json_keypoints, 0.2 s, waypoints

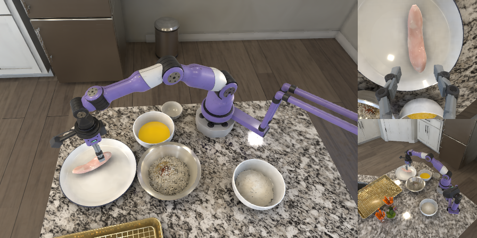R 400 -190 996, 0 0 -100, -32 -95 0, 54. Camera 565 249 1688, -50 -37 -79, -64 77 4
{"arm": {"points": [399.5, -190.7, 1116.3, 411.7, -155.3, 996.4, 388.0, -225.6, 996.2]}}

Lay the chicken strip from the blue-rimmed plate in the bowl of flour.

{"arm": {"points": [411.1, -194.3, 1103.3, 422.7, -158.7, 983.4, 400.3, -229.4, 983.2]}}
